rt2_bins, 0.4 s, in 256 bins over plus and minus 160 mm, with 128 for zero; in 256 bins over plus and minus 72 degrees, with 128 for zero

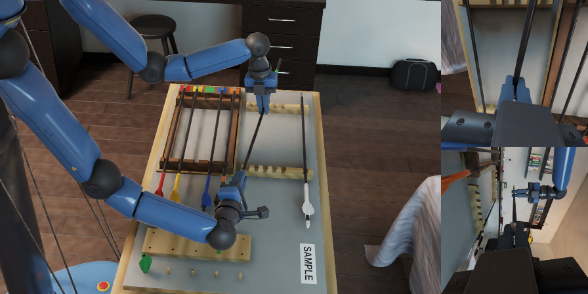R 589 -42 174, 15 99 0, -30 5 95, 8. L 642 299 173, 15 -2 -99, -98 15 -15, 8. Base. Camera 626 -1285 1229, -6 79 -61, 100 9 1

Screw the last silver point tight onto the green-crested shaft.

0 128 128 128 134 161 129 193 128 128 128 128 128 128 255 128 128 128
